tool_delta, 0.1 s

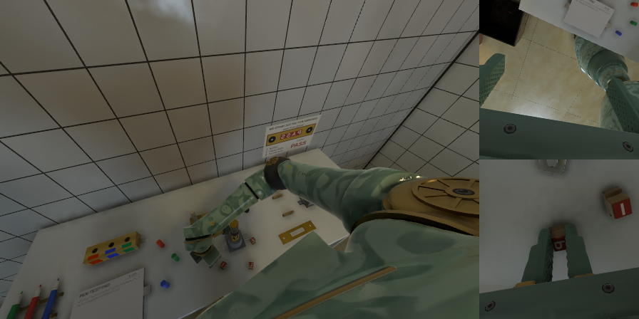R -116 678 165, 0 100 1, 72 0 -70, 15. L -550 37 -57, 0 100 0, 85 0 52, 110. Base. Head -31 45. Camera 1487, 0 71 70, 100 0 0

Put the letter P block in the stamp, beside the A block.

R501500501500500500485 L501500500
